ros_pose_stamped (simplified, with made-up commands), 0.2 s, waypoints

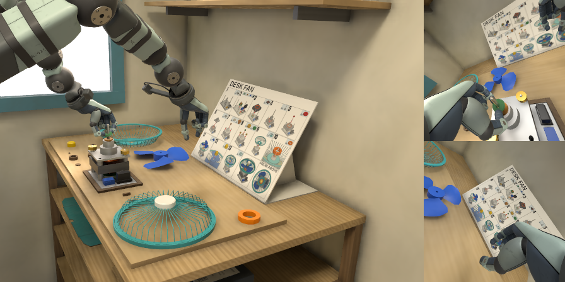R 620 -95 165, 0 0 -100, 96 29 0, 17, tips 12 19 104, 13 60 106, 5 37 62, -9 34 55. L 441 79 133, 15 -27 -95, -86 -51 1, 8, tips 14 -24 90, 16 -52 91, 6 -37 54, -8 -36 48. Base. Camera 124 -1003 469, 50 81 -30, 86 -51 4
right_pose: {position: {x: 0.6202, y: -0.0954, z: 0.1646}, orientation: {x: -0.596, y: -0.803, z: 0.000, w: 0.001}}
right_gripper: {position: 0.0169}
right_thumb: {thumb_x: 0.0121, thumb_y: 0.0187, thumb_z: 0.1045}
right_index: {index_x: 0.0130, index_y: 0.0599, index_z: 0.1056}
right_middle: {middle_x: 0.0051, middle_y: 0.0365, middle_z: 0.0618}
right_ring: {ring_x: -0.0085, ring_y: 0.0339, ring_z: 0.0554}
left_pose: {position: {x: 0.4409, y: 0.0794, z: 0.1332}, orientation: {x: 0.857, y: -0.491, z: 0.132, w: 0.082}}
left_gripper: {position: 0.0078}
left_thumb: {thumb_x: 0.0142, thumb_y: -0.0242, thumb_z: 0.0898}
left_index: {index_x: 0.0156, index_y: -0.0518, index_z: 0.0915}
left_middle: {middle_x: 0.0056, middle_y: -0.0374, middle_z: 0.0540}
left_ring: {ring_x: -0.0082, ring_y: -0.0361, ring_z: 0.0478}
base: {forward: 0.0000, left: 0.0000, turn_left: 0.000}

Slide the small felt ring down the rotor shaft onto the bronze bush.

right_pose: {position: {x: 0.6208, y: -0.0962, z: 0.1641}, orientation: {x: -0.594, y: -0.804, z: -0.001, w: 0.000}}
right_gripper: {position: 0.0173}
right_thumb: {thumb_x: 0.0122, thumb_y: 0.0188, thumb_z: 0.1045}
right_index: {index_x: 0.0122, index_y: 0.0596, index_z: 0.1055}
right_middle: {middle_x: 0.0051, middle_y: 0.0366, middle_z: 0.0620}
right_ring: {ring_x: -0.0083, ring_y: 0.0334, ring_z: 0.0549}
left_pose: {position: {x: 0.4408, y: 0.0796, z: 0.1272}, orientation: {x: 0.858, y: -0.491, z: 0.128, w: 0.081}}
left_gripper: {position: 0.0092}
left_thumb: {thumb_x: 0.0132, thumb_y: -0.0237, thumb_z: 0.0903}
left_index: {index_x: 0.0155, index_y: -0.0528, index_z: 0.0923}
left_middle: {middle_x: 0.0056, middle_y: -0.0375, middle_z: 0.0540}
left_ring: {ring_x: -0.0082, ring_y: -0.0352, ring_z: 0.0486}
base: {forward: 0.0000, left: 0.0003, turn_left: 0.000}
